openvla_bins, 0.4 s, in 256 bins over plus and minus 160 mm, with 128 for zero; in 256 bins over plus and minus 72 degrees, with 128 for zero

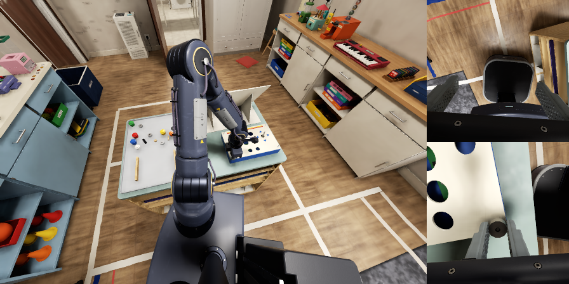R 103 73 771, 0 55 84, 12 83 -55, 25. L -467 331 234, 0 55 83, 12 -83 55, 110. Base. Head -83 57. Camera 755, 0 -55 -83

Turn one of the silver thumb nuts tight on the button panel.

128 127 128 128 171 194 0 128 128 128 128 128 128 255 128 128 128 128 128
